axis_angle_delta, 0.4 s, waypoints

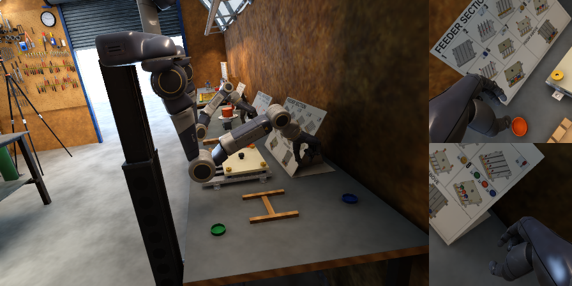R 522 -131 115, 6 3 -100, 94 34 7, 18, tips 15 22 125, 15 67 126, 6 43 74, -10 40 66, -21 39 60. L 404 349 143, 0 0 -100, -94 34 0, 27, tips 15 -26 124, 24 -68 126, 6 -68 125, -10 -41 66, -21 -39 59. Base. Camera 189 -948 519, 1 94 -33, 99 -5 -14

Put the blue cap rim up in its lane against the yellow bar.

right position: 6.9 -6.1 -2.3; rotation: 0.16 -0.36 0.92 6.3; gripper: 0.7; thumb: 0.0 0.8 0.0; index: 0.0 -0.6 0.0; middle: 0.0 0.0 0.0; ring: 0.0 0.0 -0.1; little: 0.0 -0.1 0.0
left position: 0.0 0.0 0.0; gripper: 2.7; thumb: 0.0 0.0 0.0; index: 0.0 0.0 0.0; middle: 0.0 0.0 0.0; ring: 0.0 0.0 -0.1; little: 0.0 0.0 0.0
base: 0.0 0.0 0.0
